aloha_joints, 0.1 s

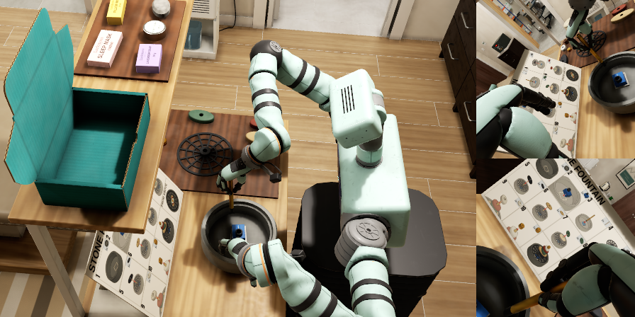R joints 129 37 -78 111 113 -100 124, 417 73 198, 0 -1 -100, 98 22 0, 3, tips 13 31 104, 20 43 105, 6 49 105. L joints 112 114 -64 107 165 -102 12, 380 352 311, 0 0 -100, -65 76 0, 81, tips 13 10 103, 18 -89 104, 3 -90 105. Torso joints 188. Base. Camera 389 893 1345, 1 -63 -78, -100 -7 4
[1.953, 1.992, -1.118, 1.870, 2.874, -1.778, 0.201, 1.00, 0.013, 0.010, 0.103, 0.018, -0.089, 0.104, 0.003, -0.090, 0.105, 2.245, 0.641, -1.356, 1.942, 1.974, -1.749, 2.157, 0.03, 0.013, 0.031, 0.104, 0.020, 0.043, 0.105, 0.006, 0.049, 0.105, 0.188, 0.000, 0.000, 0.000]

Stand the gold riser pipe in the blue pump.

[1.954, 1.991, -1.117, 1.871, 2.873, -1.777, 0.203, 1.00, 0.013, 0.010, 0.103, 0.018, -0.089, 0.104, 0.003, -0.090, 0.105, 2.234, 0.564, -1.332, 1.938, 1.926, -1.709, 2.132, 0.00, 0.014, 0.039, 0.101, 0.020, 0.041, 0.105, 0.005, 0.043, 0.102, 0.188, 0.000, 0.000, 0.000]
